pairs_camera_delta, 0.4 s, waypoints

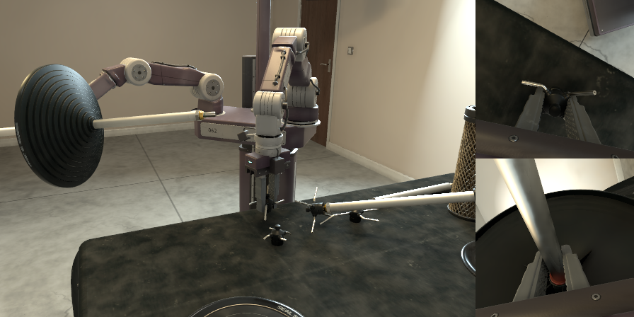R -439 -79 947, 37 26 -89, 14 93 33, 22. L 76 120 972, 0 95 32, 80 -19 56, 28. Camera 465, 0 -95 -32

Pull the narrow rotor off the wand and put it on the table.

R: position x=+0 y=-3 z=+0 rotation rx=-0.4 ry=+0.2 rz=-0.6 grip=-22 | L: position x=+0 y=+7 z=+2 rotation rx=-0.2 ry=-0.2 rz=+0.1 grip=-28
